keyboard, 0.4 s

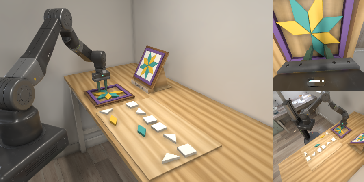R -246 553 1302, 0 100 0, -87 0 -49, 37. Base. Camera 584, -1 40 92, 100 4 0

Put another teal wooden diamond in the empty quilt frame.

> z15
